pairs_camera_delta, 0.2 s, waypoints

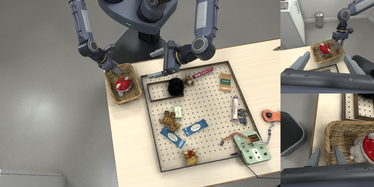R -122 -134 1098, 54 34 77, 31 77 -56, 39. L 50 -119 839, -77 17 62, 11 -91 39, 96. Camera 993, -2 -40 -92

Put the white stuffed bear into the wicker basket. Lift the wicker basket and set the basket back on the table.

R: position x=-8 y=-5 z=-13 | L: position x=+0 y=+0 z=+0 rotation rx=-0.1 ry=+0.1 rz=-0.1
